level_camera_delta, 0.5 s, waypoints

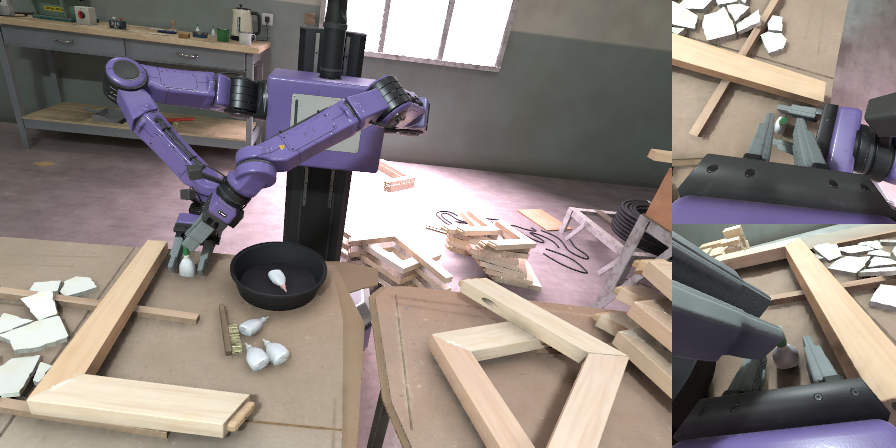R -265 521 730, -2 50 -87, -100 0 3, 52. L -253 451 735, -61 79 -10, -16 0 99, 29. Camera 545, 5 46 89, 99 -11 0

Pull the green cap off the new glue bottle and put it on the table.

R499500499500500500495 L489513499500500500500
